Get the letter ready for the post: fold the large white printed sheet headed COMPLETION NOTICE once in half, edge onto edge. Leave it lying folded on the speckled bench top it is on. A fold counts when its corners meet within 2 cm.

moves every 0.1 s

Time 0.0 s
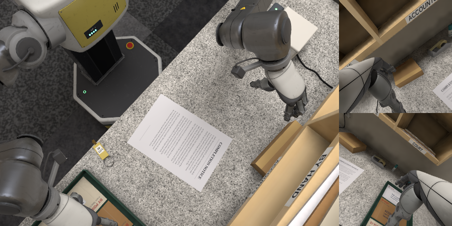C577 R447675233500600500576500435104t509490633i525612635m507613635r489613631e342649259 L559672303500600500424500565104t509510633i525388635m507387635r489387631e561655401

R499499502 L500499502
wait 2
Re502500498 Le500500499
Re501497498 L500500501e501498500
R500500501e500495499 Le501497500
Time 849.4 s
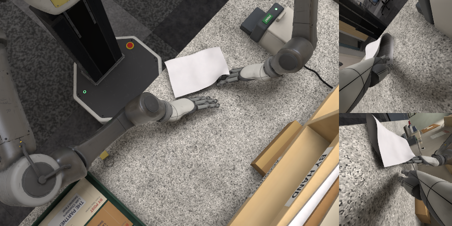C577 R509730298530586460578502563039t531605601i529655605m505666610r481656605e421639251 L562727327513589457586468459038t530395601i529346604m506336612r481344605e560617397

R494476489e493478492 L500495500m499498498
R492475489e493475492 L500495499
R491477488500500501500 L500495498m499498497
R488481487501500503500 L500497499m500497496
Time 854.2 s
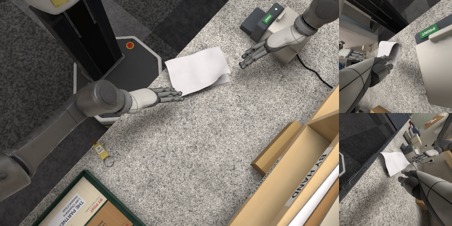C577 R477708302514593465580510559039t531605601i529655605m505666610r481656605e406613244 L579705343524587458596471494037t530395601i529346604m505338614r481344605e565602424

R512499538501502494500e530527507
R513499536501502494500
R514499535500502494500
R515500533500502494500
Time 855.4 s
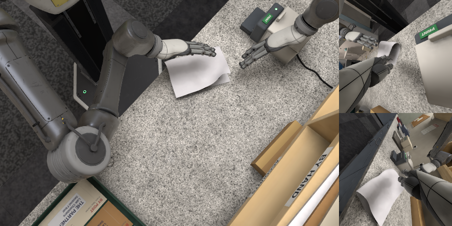C577 R503710341524590463588496547039t531605601i529655605m505666610r481656605e447642266 L579706344524587457596471494037t530395601i529346604m505338614r481344605e565602424

R516511514500505499500
R508512507500504499500
R503513503
R500515501
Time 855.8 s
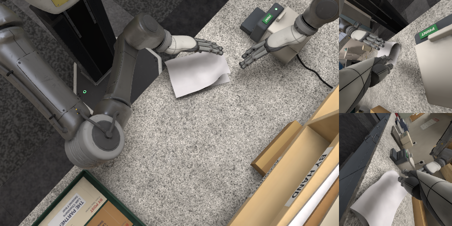C577 R508716345522589461591496542039t531605601i529655605m505666610r481656605e451648272 L579705344524587457596471494037t530395601i529346604m505338614r481344605e565602424

R499516501
R499517501e498508503
R499516501
R499514501
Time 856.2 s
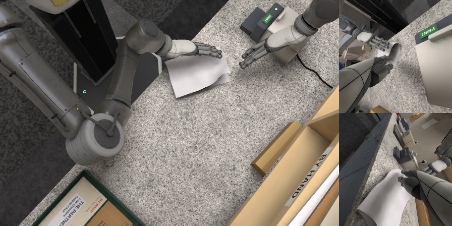C577 R509723346522589461591496542039t531605601i529655605m505666610r481656605e450652274 L579705344524587457596471494037t530395601i529346604m505338614r481344605e565602424

R499512500
R498511500
R499511500
R499510501
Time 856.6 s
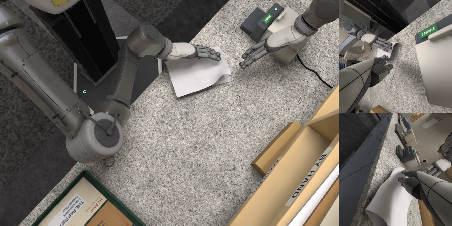C577 R509728346522589461591496542039t531605601i529655605m505666610r481656605e449656275 L579705344524587457596471494037t530395601i529346604m505338614r481344605e565602424

R499509501
R499508501e501502502
R499508501
R499507500
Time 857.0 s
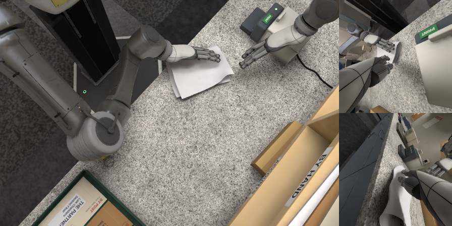C577 R509732346522589461591496542039t531605601i529655605m505666610r481656605e449658276 L579706344524587457596471494037t530395601i529346604m505338614r481344605e565602424

R498506500
R498505501
R498505501
R499504500
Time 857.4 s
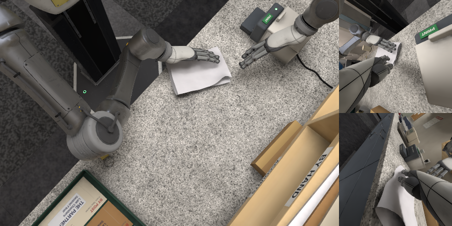C577 R509735346522589461591496542039t531605601i529655605m505666610r481656605e448660277 L579705344524587457596471494037t530395601i529346604m505338614r481344605e565602424

R499503500
R499502500t500499501
R498502500
hold
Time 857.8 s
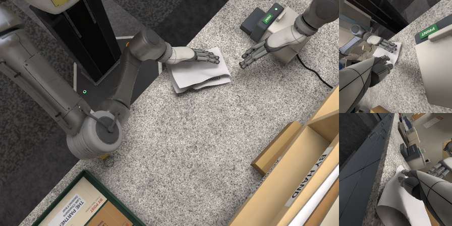C577 R509736346522589461591496542039t531605601i529655605m505666610r481656605e448661277 L579705344524587457596471494037t530395601i529346604m505338614r481344605e565602424

hold
R499500500
hold
hold
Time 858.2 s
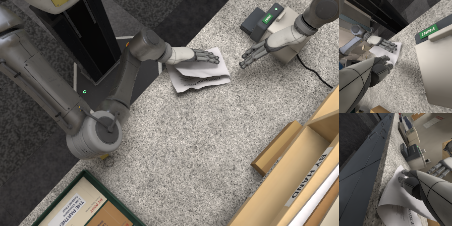C577 R509736347522589461591495542039t531605601i529655604m505666610r481656605e448661277 L579705344524587457596471494037t530395601i529346604m505338614r481344605e565602424

hold
hold
hold
Rt500499502
hold
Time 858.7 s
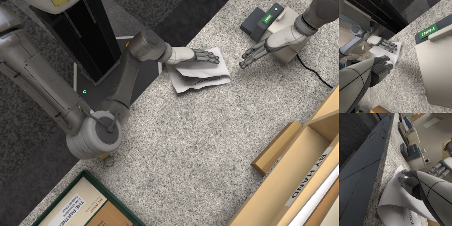C577 R509736347522589461591495542040t531605601i529655604m505666610r481656605e447661277 L579706344524587457596471494037t530395601i529346604m505338614r481344605e565602424

hold
Rt499498502
Rt500499501
Rt500498502
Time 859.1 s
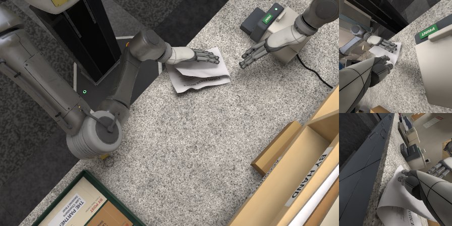C577 R509736347522589461591495542040t530605601i529655604m505666610r481656605e448661277 L579706344524587457596471494037t530395601i529346604m505338614r481344605e565602424

hold
hold
Rt500499501
hold
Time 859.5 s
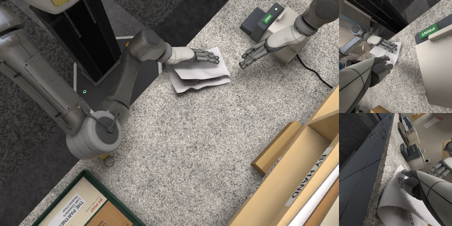C577 R509736347523589461591495542041t530604601i529655604m505666610r481656605e447661277 L579705344524587457596471494037t530395601i529346604m505338614r481344605e565602424

hold
hold
hold
hold
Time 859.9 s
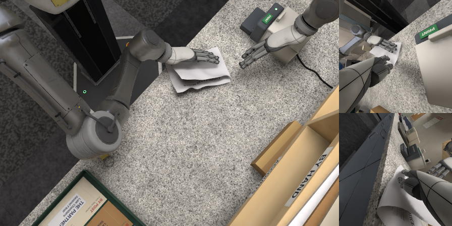C577 R509736347523589461591495542040t530604601i529655604m505666610r481656605e447661277 L579705344524587457596471494037t530395601i529346604m505338614r481344605e565602424

Rt500499500
Rt500501500
R499500498
R499499494500498500500t500499502
R498499491500497500500t500500501
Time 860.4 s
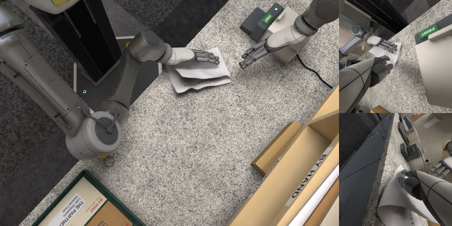C577 R509737346523590462590495543040t530605601i529655604m505666610r481656605e447660276 L579706344524587457596471494037t530395601i529346604m505338614r481344605e565602424

R498499490500496500500
R498500491500496500500
R498500491500497500500
R498500491500497500500e499490492
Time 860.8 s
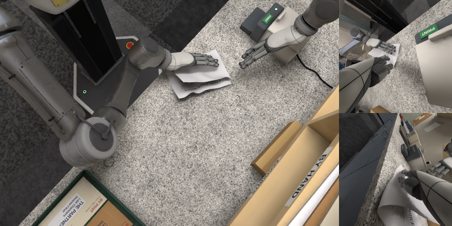C577 R509737342525589463588495548040t531605601i529656604m505666610r481656605e445658272 L579705344524587457596471494037t530395601i529346604m505338614r481344605e565602424

R499499490500496500500e499489492
R499499490499496500500
R498500490500497500500t500499501
R498500491500497500500
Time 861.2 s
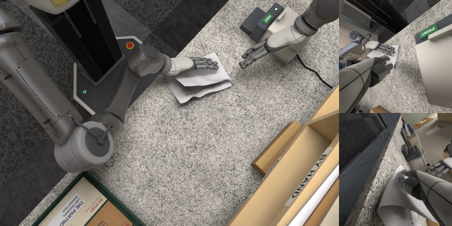C577 R509737338527589464585495552040t531605601i529656604m505666610r481656605e443654269 L579706344524587457596471494037t530395601i529346604m505338614r481344605e565602424

R499499491500497500500
R499499490500496500500
R499500490500496501500t500499501
R499500491500496501500
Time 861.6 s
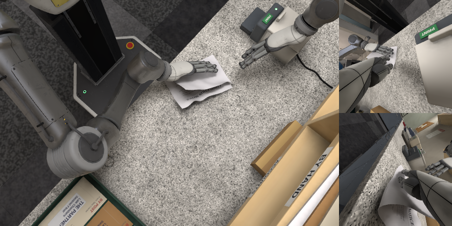C577 R509737334529589466582496557040t531605600i529656604m505666610r481656605e441651266 L579705344524587457596471494037t530395601i529346604m505338614r481344605e565602424

R499499490500497500500t500500501
R499499490500497500500
R499499491500496500500t500499501
R499500491500496500500
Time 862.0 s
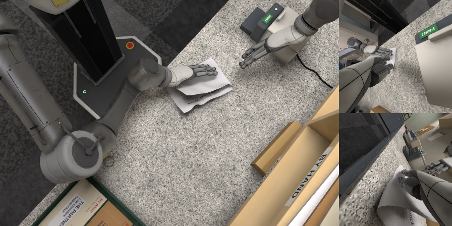C577 R509736330530590467579496561040t531605601i529656604m505666610r481656605e439648263 L579705344524587457596471494037t530395601i529346604m505338614r481344605e565602424

R498500491500496500500
R498499490500497500500
R499499490500497500500t500499502e497492495
R500500491500496500500
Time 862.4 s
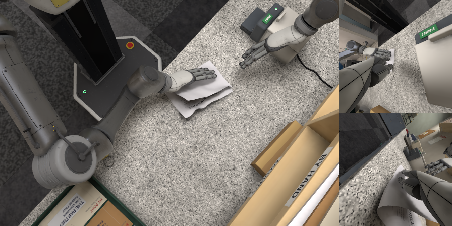C577 R509736326532590469576496565040t530604601i529656604m505666610r481656605e437646261 L579705344524587457596471494037t530395601i529346604m505338614r481344605e565602424

R499500491500496500500
R499500490500496500500
R499500490500496500500
R499499490499496500500
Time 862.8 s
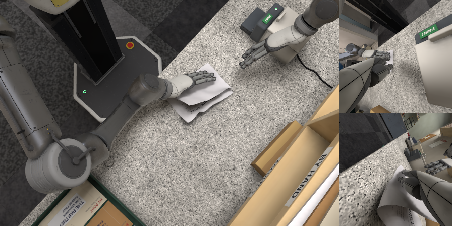C577 R509737323534590471572495569039t531605600i529656604m505666610r481656605e434644258 L579705344524587457596471494037t530395601i529346604m505338614r481344605e565602424

R499499490499497500500
R500500490500497500500t499498502
R500500491500496500500
R499500491500496500500
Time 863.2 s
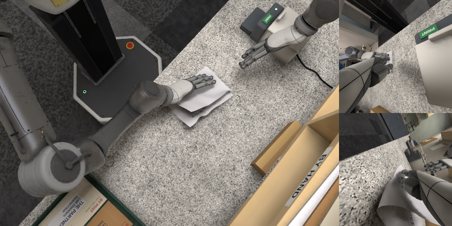C577 R510737318536589473567496574040t531605601i529656604m505666610r481656605e432642256 L579705344524587457596471494037t530395601i529346604m505338614r481344605e565602424

R499500491500496500500
R499500491500496500500
R499499490500496500500
R500499490500496500500
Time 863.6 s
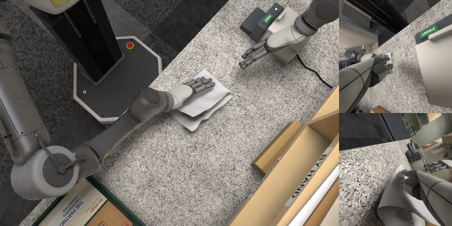C577 R510736315537589475563495578040t530604601i529656604m505666610r481656605e428641255 L579705344524587457596471494037t530395601i529346604m505338614r481344605e565602424

R500500491500496500500
R500500491499496500500
R500500490499497500500t500499501
R500500490500497500500t500499501
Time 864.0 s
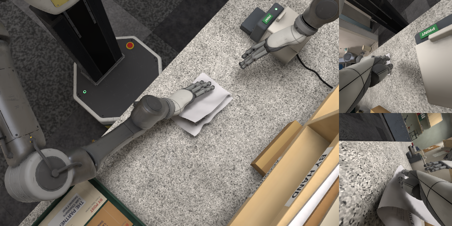C577 R510736311539589477558496581040t530605601i529656604m505666610r481656605e426641254 L579705344524587457596471494037t530395601i529346604m505338614r481344605e565602424

R499500491500496500500
R499500492500496500500t500498502
hold
Ri501500500
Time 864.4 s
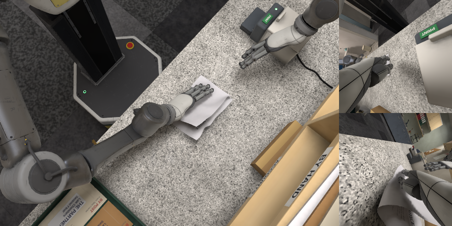C577 R511737308540589479554495584040t530604601i529656604m505666610r481656605e423642253 L579705344524587457596471494037t530395601i529346604m505338614r481344605e565602424

Rt499497503
hold
Ri500500499
Rt500502498
